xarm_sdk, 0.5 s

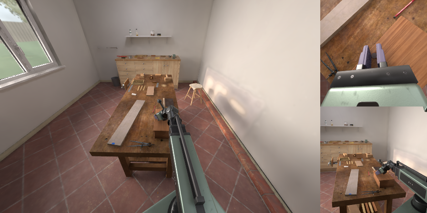R 619 -160 110, 72 25 -65, 33 -94 0, 17. Base. Camera 33 128 658, 72 -39 -57, -47 -88 0
arm.set_servo_cartesian([618.6, -159.6, 110.2, 179.8, -49.4, 19.4])
arm.set_gripper_position(153)
base.move(0.0, 0.0, 0.0)

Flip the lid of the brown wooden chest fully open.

arm.set_servo_cartesian([614.8, -165.6, 131.9, 188.9, -57.3, 17.5])
arm.set_gripper_position(83)
